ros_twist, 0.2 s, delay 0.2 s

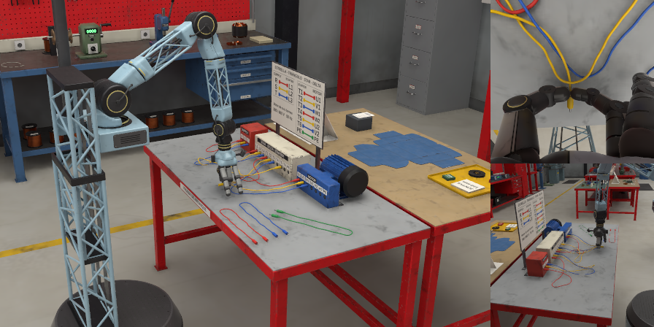R 564 -35 32, 0 -3 -100, -12 -99 3, 0, tips 0 -16 157, 30 112 168, 0 7 159, -30 111 167. Camera -655 -2411 1222, 45 81 -38, 87 -49 0

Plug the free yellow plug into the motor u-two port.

twist: {linear: {x: 0.000, y: 0.000, z: 0.006}, angular: {x: 0.00, y: 0.00, z: 0.00}}
gripper: {position: 0.000}
thumb: {thumb_x: 0.000, thumb_y: 0.000, thumb_z: 0.000}
index: {index_x: 0.000, index_y: 0.000, index_z: 0.000}
middle: {middle_x: 0.000, middle_y: 0.000, middle_z: 0.000}
ring: {ring_x: 0.000, ring_y: 0.000, ring_z: 0.000}
